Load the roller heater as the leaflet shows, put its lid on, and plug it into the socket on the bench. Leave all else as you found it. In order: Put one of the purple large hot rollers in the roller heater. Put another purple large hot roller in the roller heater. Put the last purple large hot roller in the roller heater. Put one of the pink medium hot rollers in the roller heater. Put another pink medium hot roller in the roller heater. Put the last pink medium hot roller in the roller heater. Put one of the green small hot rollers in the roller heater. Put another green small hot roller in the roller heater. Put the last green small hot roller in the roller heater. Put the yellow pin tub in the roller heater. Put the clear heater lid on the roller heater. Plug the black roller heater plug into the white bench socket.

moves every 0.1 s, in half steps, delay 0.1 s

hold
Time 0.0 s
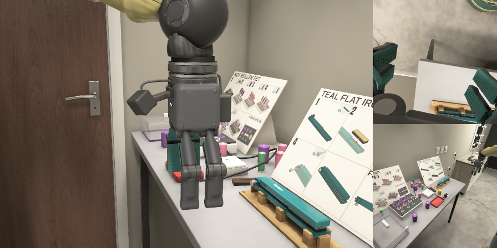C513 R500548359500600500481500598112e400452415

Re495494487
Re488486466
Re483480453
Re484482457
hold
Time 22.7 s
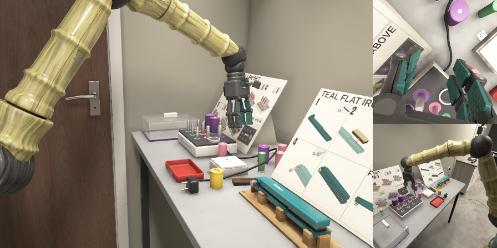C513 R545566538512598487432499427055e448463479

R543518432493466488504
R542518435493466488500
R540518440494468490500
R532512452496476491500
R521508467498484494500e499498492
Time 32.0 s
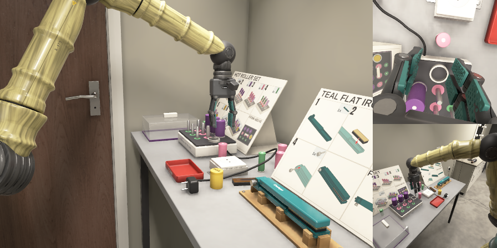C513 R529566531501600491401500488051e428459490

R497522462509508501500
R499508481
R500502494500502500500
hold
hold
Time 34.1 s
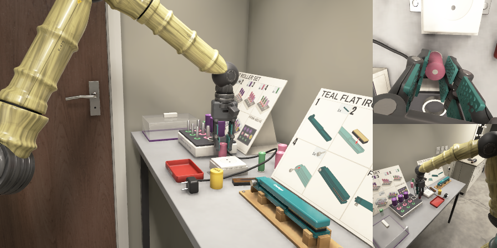C513 R529581522500600499400500495027e435458484

hold
hold
hold
R499484498
R498464501502502499500
R495434509502506499500
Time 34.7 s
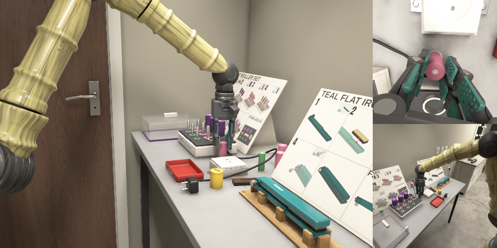C513 R529579522500600499400500495026e434458483

R492414518500512500500
R488416533498524501500e451494527
R484428546498532501500e449502545
R481438553500536500500
R482440551500536500500
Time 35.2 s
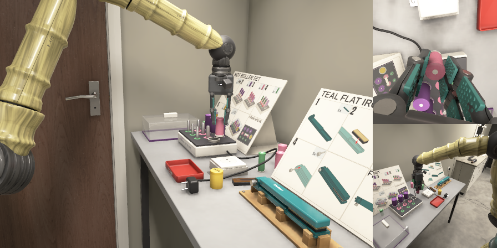C513 R526559530500600499401500515026e424456487

R482444551500536500500
R482448555500536500500
R482456555500536500500
R480464552500536500500e471520545
R480474552501536502500e474522548
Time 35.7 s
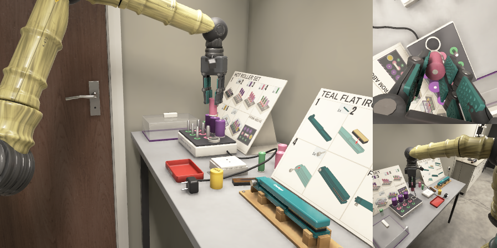C513 R521545545500600499412501548026e413458498

R481484553500536500500
R483494553500536500500
R482502551500536500500
R483510553502536499500
R482518551502536499500
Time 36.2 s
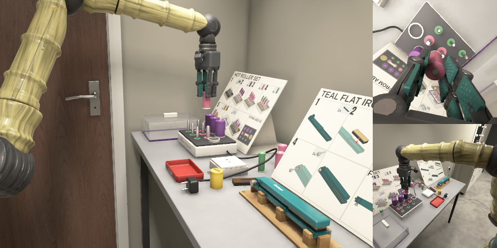C513 R516543559500600499434501575026e407465510

R482522551500536500500
R481524553500536500500e483538548
R481528553500534500500e482538546
R483530548500532500500e486534540
R489530531502522499500e492524527
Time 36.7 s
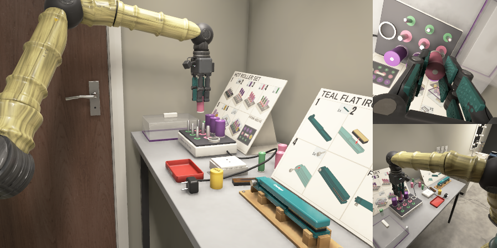C513 R511550573500600499462501592026e403474523

R495530513502510499500e495516515
R497518503
hold
R500498500500500500500
hold
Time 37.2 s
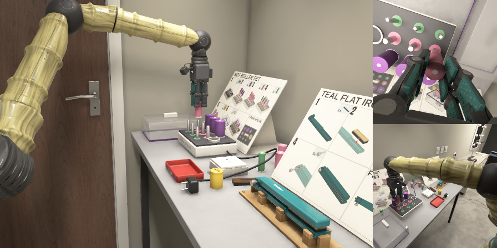C513 R510555576500600499469501595026e401478527

hold
R499506498
R499512498501502502500
R500520500
R500526500
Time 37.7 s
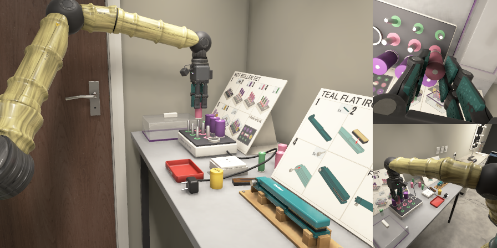C513 R510557576499600500470500595026e402479527

R499536498
R497544499
R498544501
R500536500e502514514
R500520500
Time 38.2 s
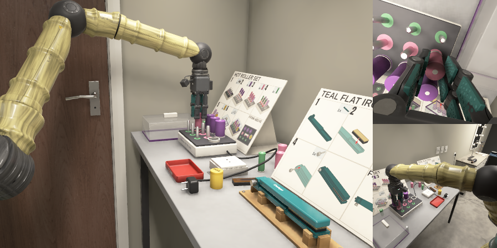C513 R510568576499600500470500595026e403481529

hold
hold
R499500498500500500510
hold
R498500501
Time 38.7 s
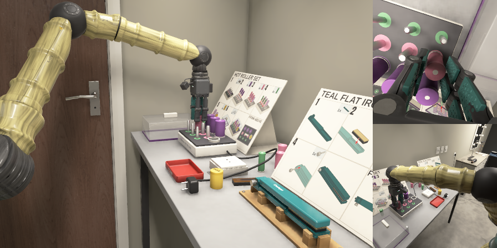C513 R510569576499600500470500595037e403482530

hold
hold
hold
R500484500
R501466497
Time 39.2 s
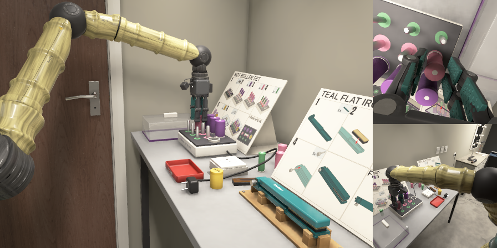C513 R510569576499600500470500595037e403482530

R506442484
R516432470500500500503
R532446446e517476473
R547468424500500500504e528480473
R552482416
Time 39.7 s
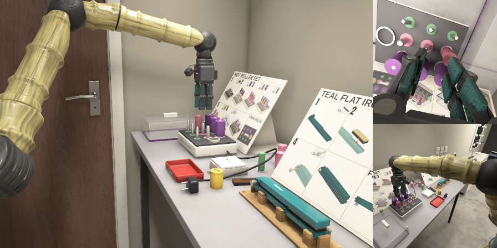C513 R514556569500600500470500595037e405476525

R553484413500500500506
R556490416
R562498420e550492475
R569508426
R574514433497500499504
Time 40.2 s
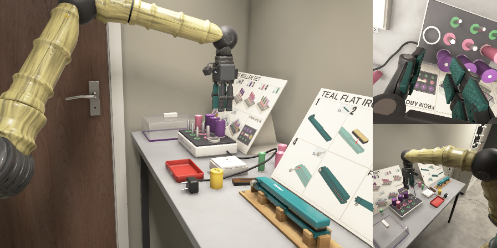C513 R531553545499600500470499595043e416471516

R578518437
R579526441e575516482
R581532449e576524486
R583536455502500499503e578528485
R583538459
